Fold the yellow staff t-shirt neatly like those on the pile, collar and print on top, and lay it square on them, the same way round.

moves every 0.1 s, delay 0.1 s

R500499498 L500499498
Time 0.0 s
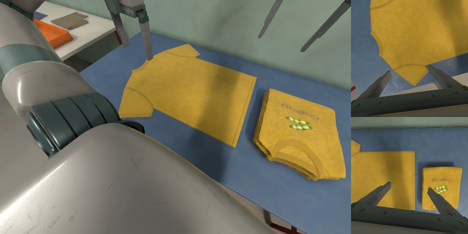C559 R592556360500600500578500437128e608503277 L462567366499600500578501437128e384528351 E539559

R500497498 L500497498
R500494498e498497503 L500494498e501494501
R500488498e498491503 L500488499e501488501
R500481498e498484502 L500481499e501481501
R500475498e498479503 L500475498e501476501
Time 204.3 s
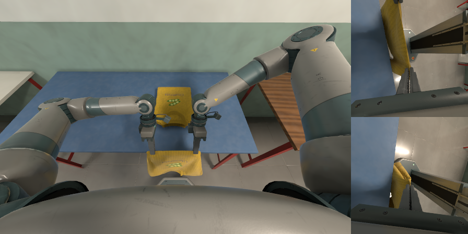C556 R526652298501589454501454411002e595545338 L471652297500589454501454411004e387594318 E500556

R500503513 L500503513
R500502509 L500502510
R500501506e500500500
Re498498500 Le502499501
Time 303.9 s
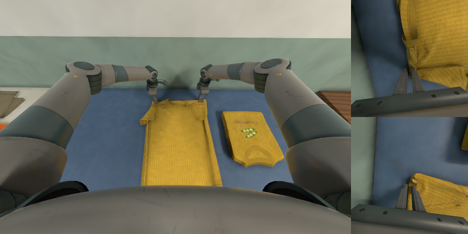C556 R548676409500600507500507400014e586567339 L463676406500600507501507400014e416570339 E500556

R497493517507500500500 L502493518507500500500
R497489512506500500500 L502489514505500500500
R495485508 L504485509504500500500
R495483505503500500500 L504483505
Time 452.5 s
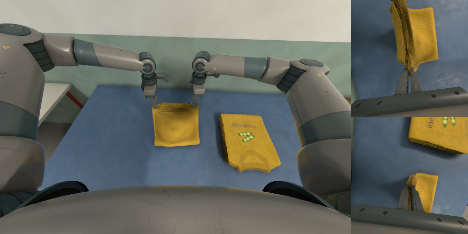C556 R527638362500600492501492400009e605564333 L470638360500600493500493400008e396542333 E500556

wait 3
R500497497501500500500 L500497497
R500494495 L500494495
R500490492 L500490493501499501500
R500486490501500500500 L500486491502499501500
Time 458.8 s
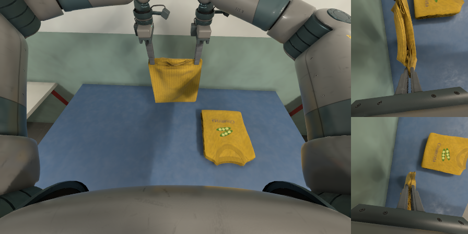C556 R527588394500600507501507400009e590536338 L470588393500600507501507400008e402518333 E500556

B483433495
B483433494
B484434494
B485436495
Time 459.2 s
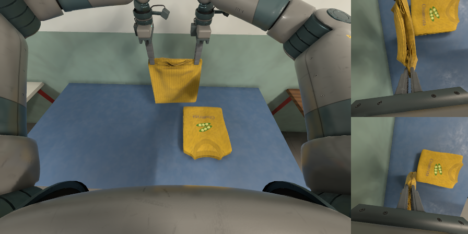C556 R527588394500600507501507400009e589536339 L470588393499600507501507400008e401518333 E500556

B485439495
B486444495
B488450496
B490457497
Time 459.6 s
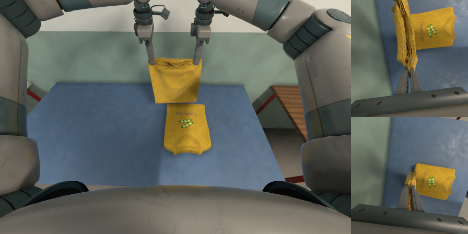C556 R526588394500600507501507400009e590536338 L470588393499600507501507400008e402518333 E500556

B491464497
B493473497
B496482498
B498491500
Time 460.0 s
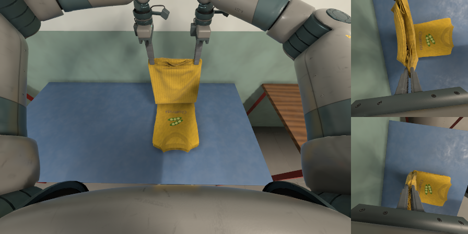C556 R526588394500600508501508400009e591536338 L470588393499600507501507400008e403518333 E500556

hold
hold
hold
hold
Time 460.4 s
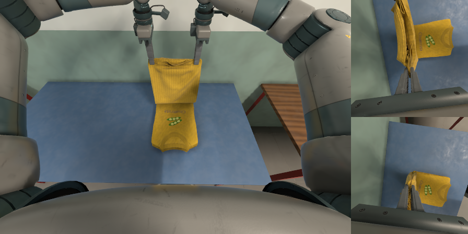C556 R526588394500600507501507400009e594536338 L470588393500600507501507400008e406518332 E500556

hold
R502499498
hold
hold
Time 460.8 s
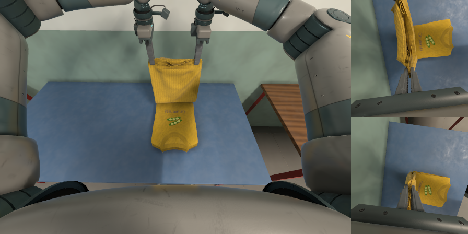C556 R527588394500600508501508400009e593536338 L470588393499600507501507400008e405518332 E500556

hold
hold
hold
hold
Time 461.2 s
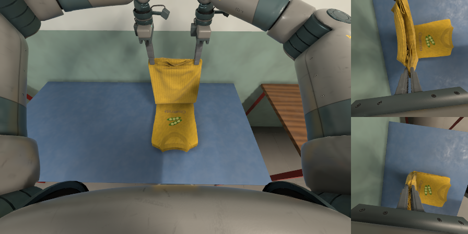C556 R527588394500600507501507400009e594536338 L470588393499600507501507400008e405518332 E500556

hold
hold
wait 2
R500500502 L500500502
R499501506501500500500 L499501506501500500500
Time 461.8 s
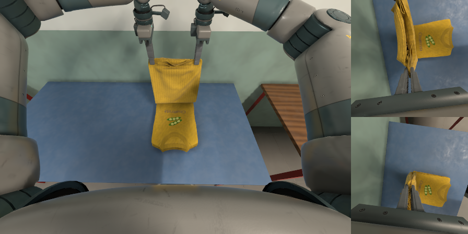C556 R527588394500600507501507400009e593536338 L470588393499600507501507400008e405518332 E500556

R499504512 L499503512
R498506516502500500500 L498505516502500500500
R498509517 L498509518503500500500
R498512516503500500500 L497513517
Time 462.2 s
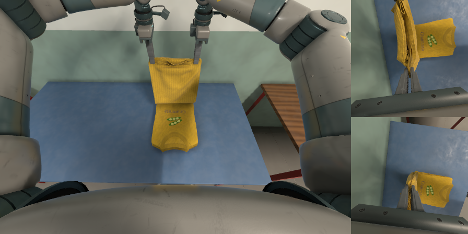C556 R526590398500600508501508400009e591536338 L470589398500600508501508400008e407519333 E500556

R499516511503501500500 L498517512504500500500
R499520504504500500500 L499520505504500500500
R500524498504500500500 L500524498504500500500
R500526492504500500500 L500526493504500500500e494512501
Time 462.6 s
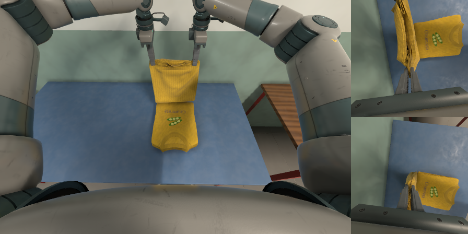C556 R526595401500599511501511401009e590539339 L469595401500599511501511401008e407523334 E500556

R500525489504500500500 L500525489e493510500
R500523485503500500500 L499523486503500500500e490508498
R500520481503500500500 L500520481503500499500
R500518477503500500500 L500519478503500500500
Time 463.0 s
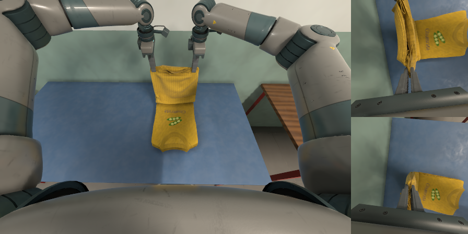C556 R526604398500599515501515401009e594544338 L469604398500599515501515401008e404525334 E500556

R500517474503500500500 L500517474503500500500
R500517473503500500500 L500517472503500500500
R501517473 L500517472503500500500
R500517474502500500500 L500517473503500500500
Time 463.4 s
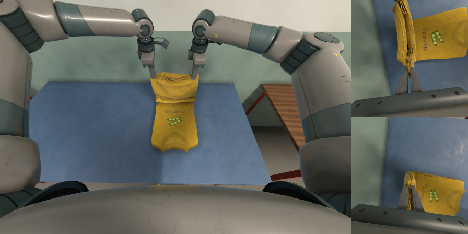C556 R526610391500598519501519402009e599547337 L469610391500598518501518402008e399527333 E500556

R500517474502500500500 L500517474e493505498
R500518475502500500500 L500518475502500500500e493505498
R500518475502500500500 L500518475502500500500
R500517475503500500500 L500518475502500500500
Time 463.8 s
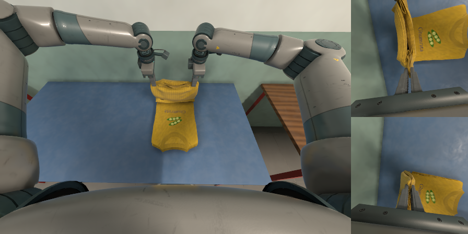C556 R526616383500598521501521402009e603551335 L469616383500598521501521402008e396528331 E500556

R500518475 L500518475503500500500
R500518475502500500500 L500518475
R500518476502500500500 L500518475502500500500
R500518476 L500519475502500500500
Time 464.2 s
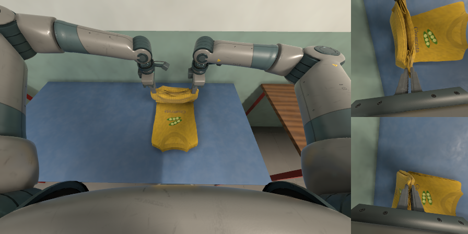C556 R526622375500597523501523403009e606555334 L469622375500597524501524403008e393531331 E500556

R500519476502500500500 L500519476502500500500
R500519475502500500500 L500519476502500500500
R500519476503500500500 L500519476502500500500e499510501
R501519475 L501519475502500500500
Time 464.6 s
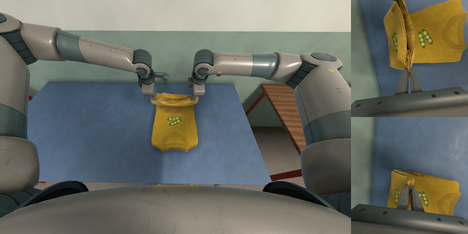C556 R526628368500597525501525403009e608559332 L469629368500597526501526403008e391534331 E500556

R501518476503500500500 L501519476503500500500
R501518476 L501519476
R500519476502500500500 L500519476503500500500
R500519476502500500500 L500519476
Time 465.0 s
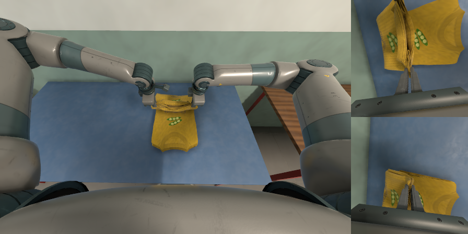C556 R526635360500596528501528404009e610563331 L470635361500596528501528404008e391538331 E500556

R500519476502500500500e502513497 L500519476503500500500
R501519476503500500500 L500519476
R501519477503500500500 L501519476503500500500
R500520476503500500500 L501519476
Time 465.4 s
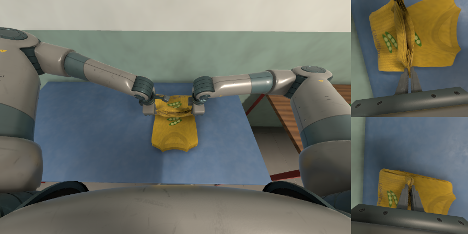C556 R526641353500595531501531405009e610568330 L470641353500595531501531405008e391543332 E500556

R500519477 L500519476503500500500
R500519477503500500500 L500519476
R500519477503500500500 L500519476503500500500
R500519477503500500500 L501519476503500500500e506520503
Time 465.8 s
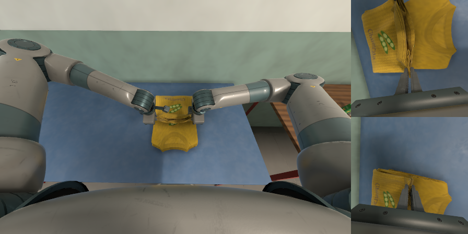C556 R526648346500594533501533406009e610574329 L470648346500594533501533406008e392550332 E500556

R501518478 L500518478503500500500
R501518479502500500500 L500518479
R500515481502500500500 L500515482502500500500
R500513484502500500500 L500513483
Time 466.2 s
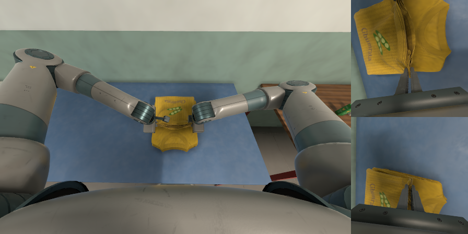C556 R526654340500593536501536407009e609580327 L470654339500593536501536407008e394557333 E500556

R500510487 L500510487502500500500
R500507490 L500507490
L500504493
hold
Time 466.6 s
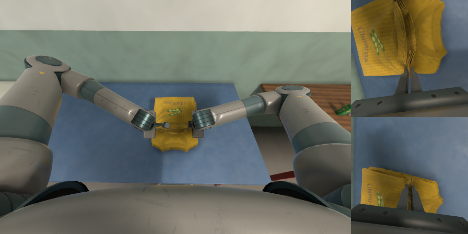C556 R526658336500593537501537407009e609585326 L470658335500593538501538407008e395562333 E500556

hold
R500500498
hold
hold
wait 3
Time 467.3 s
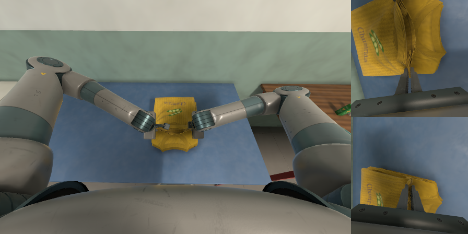C556 R526658335500593537501537407009e608585326 L470658335500593538501538407008e395563333 E500556

hold
hold
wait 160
R500500498501501500500 L500500498
R500500496 L500500496
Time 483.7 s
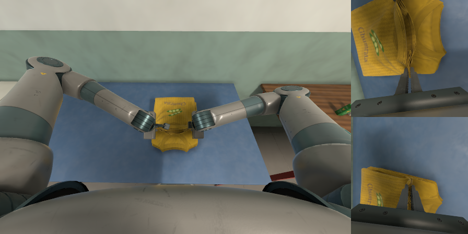C556 R526658335500593537501537407009e609585326 L470658335500593538501538407008e395563333 E500556

R500501494 L500501494
R500502492 L499501492501500501500
R500503490501500500500 L499502490
R500504488 L499503488
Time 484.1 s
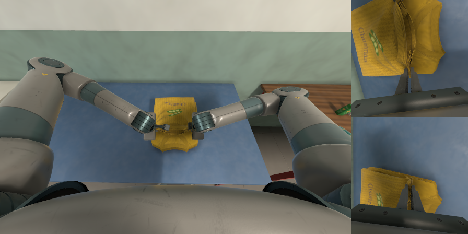C556 R526658334500593538501538407009e608586326 L470658333500593538501538407008e396564333 E500556

R500505486501500500500 L500504487501500500500
R500505485501500500500 L500505486
R500506485501500500500e497507499 L500506486501500500500
R500507486501500500500 L500506487
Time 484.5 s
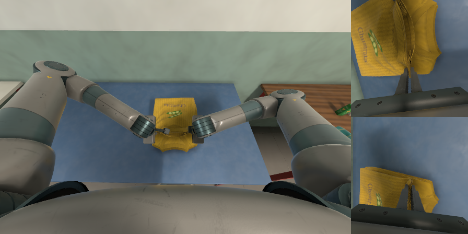C556 R526660331500592540501540408009e607589325 L470660330500592539501539408008e397567333 E500556

R500508487 L500506488501500501500
R501508489 L500505490
R501507490 L500505491
R501507491 L500505493500500500500
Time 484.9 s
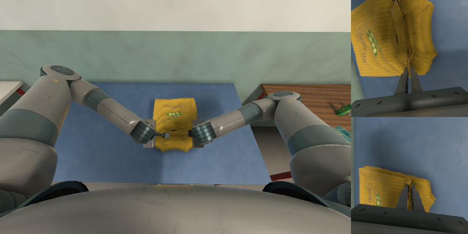C556 R526661328500591542500542409011e606591325 L470661327500591541501541409009e398571333 E500556

R501506492498500500500
L499504495
hold
hold
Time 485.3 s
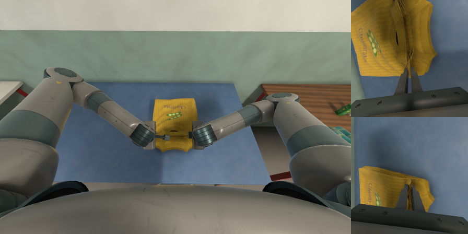C556 R526661327500590543500543410012e606592324 L470662326500590543501543410009e399572333 E500556

hold
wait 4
R501504495496500499510 L499501496497500501510
R501502494495500499512 L499499495497500501515
R501500495 L500497496
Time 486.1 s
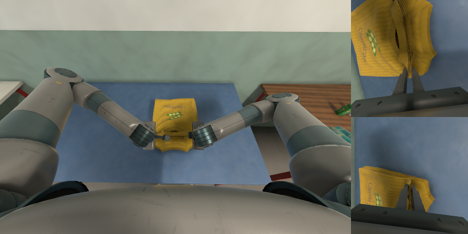C556 R526661326500590543500543410018e606593324 L470662326500591542501542409019e399572333 E500556

R500496497 L500494497e500492502
R500496498 Le500492502
L500496499
R500498499
